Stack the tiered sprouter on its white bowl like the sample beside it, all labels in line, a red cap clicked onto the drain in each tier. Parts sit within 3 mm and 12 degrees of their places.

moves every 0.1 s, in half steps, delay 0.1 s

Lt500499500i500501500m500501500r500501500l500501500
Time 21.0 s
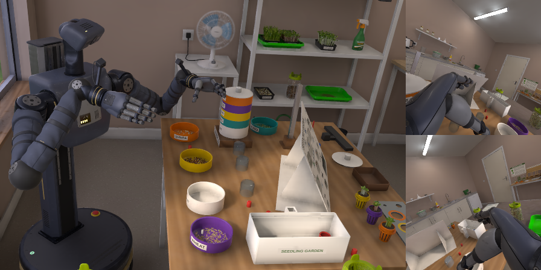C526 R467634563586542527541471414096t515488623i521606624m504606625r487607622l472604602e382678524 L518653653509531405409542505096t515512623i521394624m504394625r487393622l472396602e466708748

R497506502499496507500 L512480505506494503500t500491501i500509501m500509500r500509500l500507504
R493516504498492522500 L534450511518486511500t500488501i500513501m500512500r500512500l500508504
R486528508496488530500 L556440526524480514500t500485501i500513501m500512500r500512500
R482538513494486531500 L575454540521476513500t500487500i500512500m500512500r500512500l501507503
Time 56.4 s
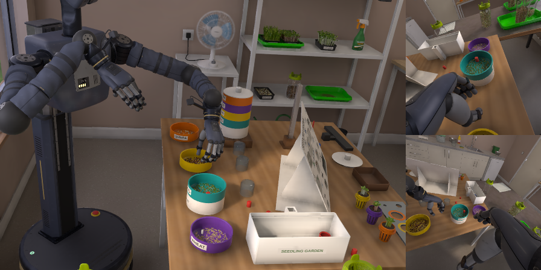C526 R451630574519594528583500444096t515488623i521606624m504606625r487607622l472604602e378630522 L515693602468595494460492591029t516474623i521430625m504429625r487427622l472425609e500650704

L492528551501538502500
L494534538501536502500m500499500
L497536527503534501500t500501500
L498524513502522499500
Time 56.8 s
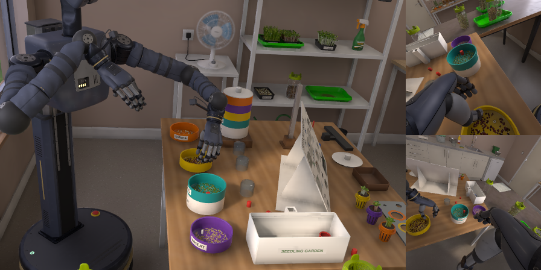C526 R451630574519594528583500444096t515488623i521606624m504606625r487607622l472604602e378630522 L513700611467594504486491599035t515478625i521428625m504428625r487428622l472425609e498653707

L499508503500508500500
hold
hold
hold
hold
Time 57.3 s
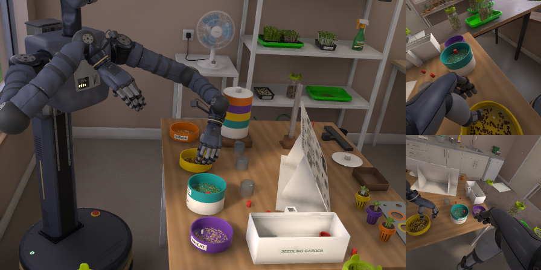C526 R451630574519594528583500444096t515488623i521606624m504606625r487607622l472604602e378630522 L513701612467594505490491599035t515478625i521428625m504428625r487428622l472425609e498653706

L500520500e500500500
L501538502
L501544502
L500540500
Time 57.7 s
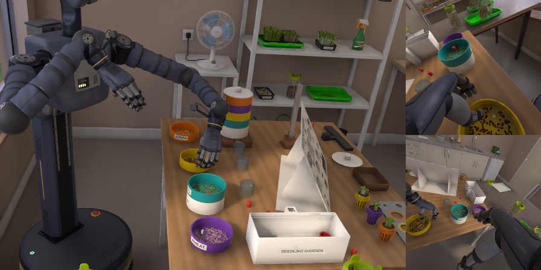C526 R451630574519594528583500444096t515488623i521606624m504606625r487607622l472604602e378630522 L514708612467594505490491599035t515478625i521428625m504428625r487428622l472425609e498655706

L500532500
L498522501
L500510500
L500504500
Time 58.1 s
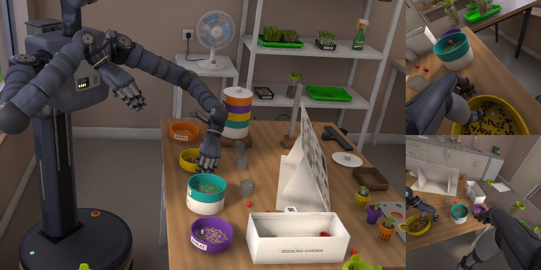C526 R451630574519594528583500444096t515488623i521606624m504606625r487607622l472604602e379630522 L513713612467594505490491599035t515478625i521428625m504428625r487428622l472425609e497657705

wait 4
L500498500
hold
L498498501
L498498501
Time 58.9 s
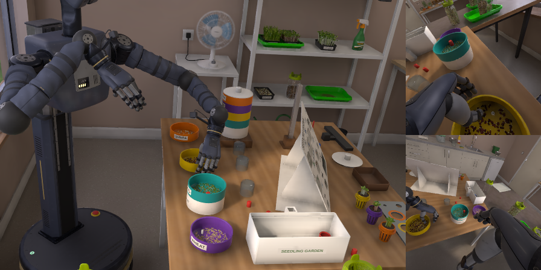C526 R451630574519594528583500444096t515488623i521606624m504606625r487607622l472604602e379630522 L513713612467594505490491599035t515478625i521428625m504428625r487428622l472425609e497657705

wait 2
Lt500494500i500504500m500504500r500505500l500505500
hold
Lt500495500i500504500m500504500r500505500l500505500
Lt500495500i500504500m500504500r500505500l500505500
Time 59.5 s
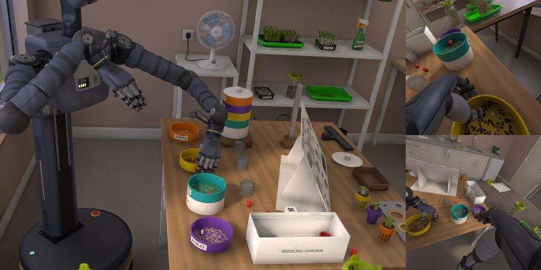C526 R451630574519594528583500444096t515488623i521606624m504606625r487607622l472604602e378630522 L513712612467594505490491599027t515473625i521432625m504431625r487432622l472430609e497657705

Lt500496500i500504500m500504500r500505500l500505500
Lt500496500i500504500m500504500r500505500l500505500
Lt500495500i500504500m500504500r500505500l500505500
Lt500495500i500504500m500504500r500505500l500505500
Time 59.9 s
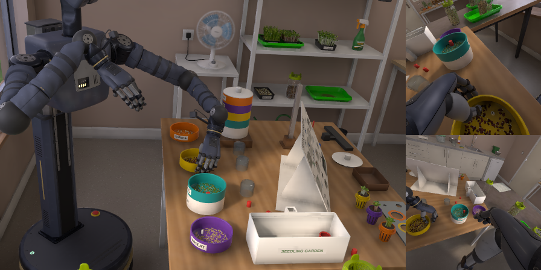C526 R451630574519594528583500444096t515488623i521606624m504606625r487607622l472604602e378630522 L513712612467594505490491599017t515468625i521437625m504436625r487438622l472436609e497657705

Lt500495500i500505500m500504500r500505500l501505500
Lt499495500i500505500m500505500r500505500l501505500
Lt499495500i500505500m500505500r500505500l500505500
Lt500495500i500505500m500505500r500505500l500505500
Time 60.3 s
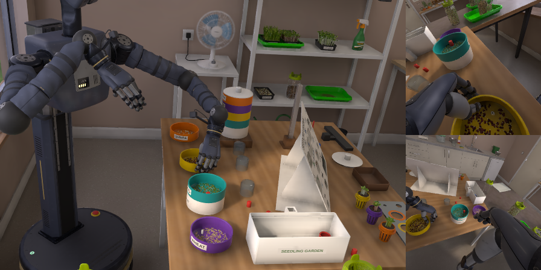C526 R451630574519594528583500444096t515488623i521606624m504606625r487607622l472604602e378630522 L513712612467594505490491599005t515462625i521443625m504442625r487445622l473443609e497657705

Lt500495500i500505500m500505500l500504500
Lt500498500i500501500m500505500
Lt501493497i499504498m500501499r500503500l500503500
Lt502480491i499511495m500504497
